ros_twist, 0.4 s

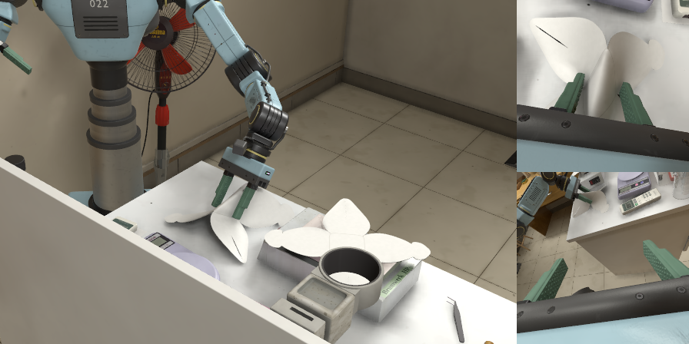R 427 -183 239, 42 76 -50, 78 -58 -23, 110. L 653 290 35, 39 -45 -80, -75 -66 0, 52. Camera 1881 173 891, -84 12 -53, 12 99 4

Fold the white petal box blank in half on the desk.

right_twist: {linear: {x: 0.000, y: 0.000, z: 0.000}, angular: {x: 0.00, y: 0.00, z: 0.00}}
right_gripper: {position: 0.110}
left_twist: {linear: {x: 0.000, y: 0.000, z: 0.056}, angular: {x: 0.00, y: 0.00, z: 0.00}}
left_gripper: {position: 0.038}
